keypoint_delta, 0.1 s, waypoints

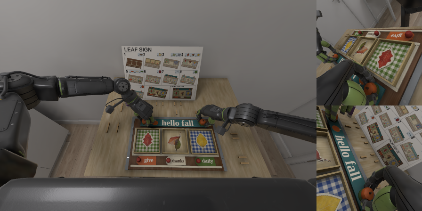R 230 559 277, -1 100 -1, -60 0 80, 22, tips 15 28 124, 24 65 125, 6 66 125, -10 43 56, -22 42 51. L -72 559 279, 0 100 2, -87 -1 50, 22, tips 16 -29 124, 24 -64 125, 6 -67 124, -10 -43 56, -22 -42 51. Base. Head 0 56. Camera 1404, 0 83 56, 100 0 0

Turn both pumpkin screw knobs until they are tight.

R500500500478500506522500494t504529489i497483494m500485494r500499501l501499501 L500501501522500504478500501t500473489i498514495m500514495r500500500l501500501 B500500500 E505501
